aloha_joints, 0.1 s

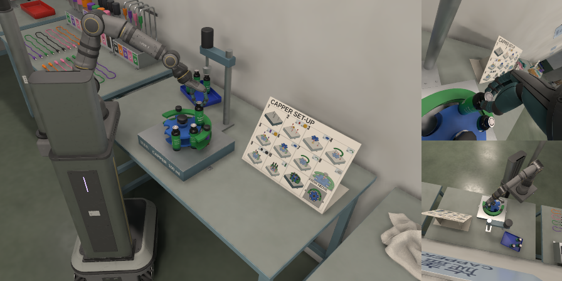R joints 60 14 -39 109 -5 23 19, -2 -475 241, -3 -2 -100, -35 -94 2, 17, tips 13 23 104, 20 52 106, 5 53 106. Torso joints 585. Base. Camera -1281 -448 1082, 77 -5 -63, -5 -100 1
[1.046, 0.248, -0.673, 1.907, -0.081, 0.394, 0.331, 0.21, 0.013, 0.023, 0.104, 0.020, 0.052, 0.106, 0.005, 0.053, 0.106, 0.585, 0.000, 0.000, 0.000]

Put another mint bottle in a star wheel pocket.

[1.076, 0.308, -0.643, 1.952, -0.042, 0.296, 0.320, 0.03, 0.014, 0.036, 0.101, 0.019, 0.045, 0.104, 0.005, 0.046, 0.103, 0.585, 0.000, 0.000, 0.000]
